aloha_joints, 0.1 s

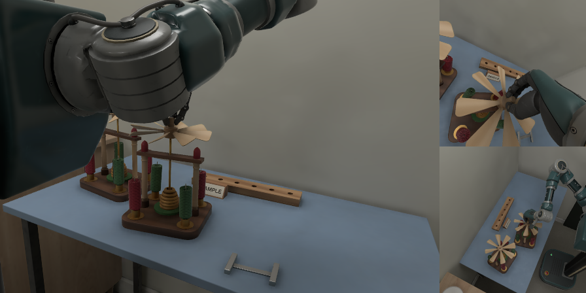R joints 118 22 -107 125 76 -92 124, 443 -4 1078, 2 -2 -100, 92 -40 2, 7, tips 14 33 124, 24 54 125, 6 57 125, -10 43 56, -22 41 51. Torso joints 722. Base. Camera -276 -384 1248, 91 31 -28, 34 -94 6
[2.063, 0.387, -1.869, 2.182, 1.332, -1.612, 2.167, 0.08, 0.014, 0.033, 0.124, 0.024, 0.054, 0.125, 0.006, 0.057, 0.125, -0.010, 0.043, 0.056, -0.022, 0.041, 0.051, 0.722, 0.000, 0.000, 0.000]

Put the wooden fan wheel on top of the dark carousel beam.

[2.061, 0.386, -1.871, 2.182, 1.330, -1.611, 2.167, 0.11, 0.014, 0.031, 0.124, 0.024, 0.055, 0.125, 0.006, 0.059, 0.125, -0.010, 0.043, 0.056, -0.021, 0.041, 0.051, 0.722, 0.000, 0.000, 0.000]
